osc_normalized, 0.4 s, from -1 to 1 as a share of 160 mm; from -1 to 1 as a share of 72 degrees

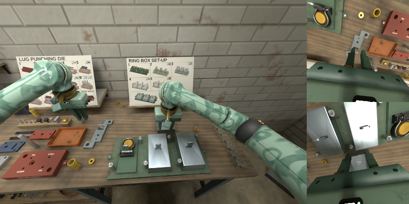R 438 -78 141, -1 3 -100, -1 100 3, 43. L 467 300 209, -1 0 -100, -2 100 0, 18. Base. Camera 138 -4 570, 75 -4 -65, -5 -100 0

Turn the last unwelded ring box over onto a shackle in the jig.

[0.521, -0.296, -0.008, 0.023, -0.004, -0.007, 0.64, 0.000, 0.000, 0.000, 0.000, 0.000, 0.000, 0.68, 0.000, 0.000, 0.000]
